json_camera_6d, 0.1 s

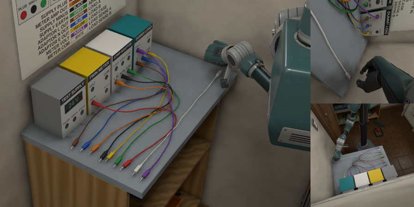R 230 -148 1844, 29 15 94, -87 -36 33, 8, tips 15 30 124, 16 64 126, 6 43 74, -10 40 66, -21 39 60. Base. Camera 1104, 6 -77 -63
{"arm": {"position": [0.230, -0.148, 1.844], "rotation": [-0.393, 0.919, -0.030, -0.873, -0.362, 0.326], "gripper": 0.008, "thumb": [0.015, 0.030, 0.124], "index": [0.016, 0.064, 0.126], "middle": [0.006, 0.043, 0.074], "ring": [-0.010, 0.040, 0.066], "little": [-0.021, 0.039, 0.060]}, "base": [0.000, 0.000, 0.000]}

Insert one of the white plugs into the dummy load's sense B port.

{"arm": {"position": [0.233, -0.133, 1.856], "rotation": [-0.399, 0.917, -0.022, -0.865, -0.369, 0.341], "gripper": 0.008, "thumb": [0.015, 0.030, 0.124], "index": [0.015, 0.064, 0.126], "middle": [0.006, 0.043, 0.073], "ring": [-0.010, 0.040, 0.066], "little": [-0.021, 0.039, 0.060]}, "base": [0.000, 0.000, 0.000]}
